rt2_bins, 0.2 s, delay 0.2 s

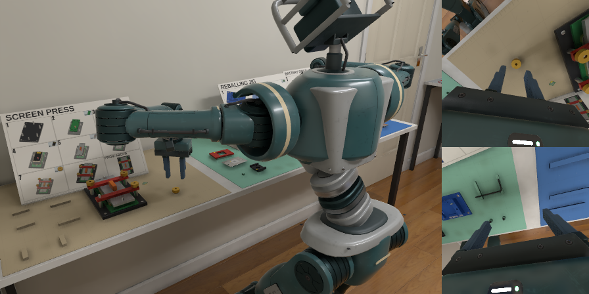R 417 -418 139, -1 1 -100, 0 -100 -1, 110. L 394 275 68, 0 0 -100, 72 70 0, 39. Base. Camera -516 714 564, 77 -52 -37, -57 -82 -2

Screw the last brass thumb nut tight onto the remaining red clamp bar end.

0 128 128 128 128 128 128 0 128 128 127 128 128 128 164 128 128 128
